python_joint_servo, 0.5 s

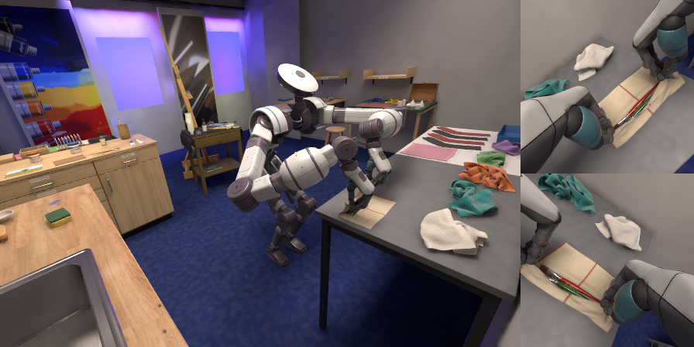R joints 88 52 -38 115 66 -100 39, 679 -254 860, -32 1 -95, 94 14 -32, 0, tips 18 57 150, 30 63 154, 4 65 155. L joints 124 29 -85 114 71 -88 77, 655 -58 868, -29 0 -96, -95 14 28, 0, tips 20 -50 154, 30 -61 154, 6 -60 154. Torso joints 281. Base. Camera 1107 -1068 1407, -72 57 -41, 65 76 -8
right.servo_j([1.531, 0.909, -0.669, 2.014, 1.157, -1.754, 0.686])
right.gripper.move(0.000)
right.move_thumb(0.018, 0.057, 0.150)
right.move_index(0.030, 0.063, 0.154)
right.move_middle(0.004, 0.065, 0.155)
left.servo_j([2.168, 0.509, -1.479, 1.985, 1.237, -1.532, 1.340])
left.gripper.move(0.000)
left.move_thumb(0.020, -0.050, 0.154)
left.move_index(0.030, -0.061, 0.154)
left.move_middle(0.006, -0.060, 0.154)
torso.move(0.281)
base.move(0.000, 0.000, 0.000)

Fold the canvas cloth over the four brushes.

right.servo_j([1.533, 0.909, -0.668, 2.012, 1.158, -1.755, 0.684])
right.move_thumb(0.026, 0.083, 0.137)
right.move_index(0.029, 0.042, 0.144)
right.move_middle(0.007, 0.053, 0.148)
left.servo_j([2.156, 0.505, -1.470, 1.927, 1.282, -1.527, 1.287])
left.move_thumb(0.023, -0.070, 0.146)
left.move_index(0.029, -0.049, 0.150)
left.move_middle(0.006, -0.055, 0.152)
